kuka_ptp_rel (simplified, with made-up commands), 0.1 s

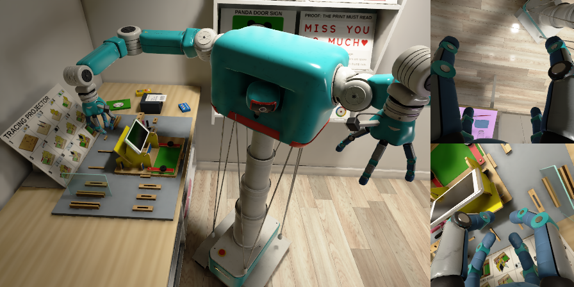R joints 52 79 -55 89 99 -86 63, 440 -451 256, -9 15 -98, 72 -67 -17, 30, tips 0 -22 123, 22 0 123, 0 22 123, -22 0 123. L joints 10 110 19 127 -57 99 -45, 265 390 464, 0 0 -100, 0 -100 0, 126, tips 0 73 123, 73 0 123, 0 -73 123, -73 0 123. Torso joints 600. Base. Camera 829 377 862, -61 -47 -63, -62 78 2

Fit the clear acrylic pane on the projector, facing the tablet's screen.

R: PTP_REL {A1 3.22, A2 -2.20, A3 -2.99, A4 0.14, A5 -4.61, A6 0.84, A7 9.93}
R: GRIP(30.2)
L: PTP_REL {A1 0.00, A2 0.08, A3 -0.01, A4 -0.06, A5 0.05, A6 -0.03, A7 -0.06}
